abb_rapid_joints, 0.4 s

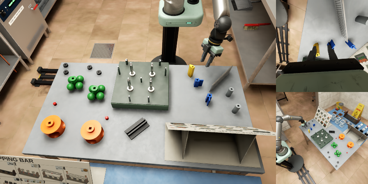R joints -33 38 -16 92 -5 44 87, 604 168 116, 19 -18 -97, 88 47 9, 38. Torso joints 545. Base. Camera 1370 -77 912, -56 -11 -82, -10 99 -7
MoveAbsJ [-33.0,37.6,-16.0,92.3,-5.3,44.5,86.7], vmax, fine, tool0;
g_MoveTo 37.9;
Set_torso [544.7];
Set_base [0.0,0.0,0.0];

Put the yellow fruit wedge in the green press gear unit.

MoveAbsJ [-30.6,38.7,-20.4,90.3,7.5,48.8,107.6], vmax, fine, tool0;
Set_base [0.0,0.2,0.0];
